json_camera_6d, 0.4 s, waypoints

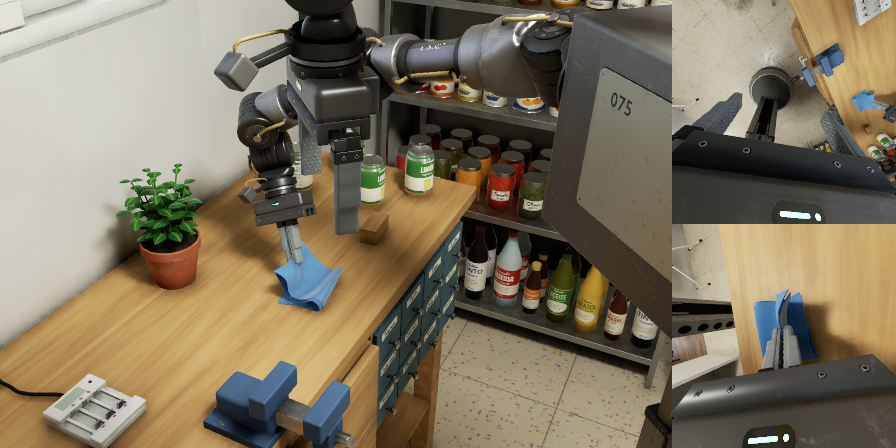R -79 65 1387, 21 98 0, -85 18 49, 3. L -8 -33 692, 1 85 52, -29 -50 82, 110. Camera 1723, -1 -85 -52
{"right": {"position": [-0.079, 0.065, 1.387], "rotation": [-0.476, 0.101, -0.874, -0.855, 0.180, 0.487], "gripper": 0.003}, "left": {"position": [-0.008, -0.033, 0.692], "rotation": [-0.958, 0.155, -0.239, -0.285, -0.497, 0.820], "gripper": 0.110}}

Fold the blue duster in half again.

{"right": {"position": [-0.056, 0.057, 1.373], "rotation": [-0.391, 0.103, -0.914, -0.906, 0.131, 0.403], "gripper": 0.000}, "left": {"position": [-0.007, -0.034, 0.693], "rotation": [-0.958, 0.154, -0.240, -0.285, -0.497, 0.820], "gripper": 0.110}}
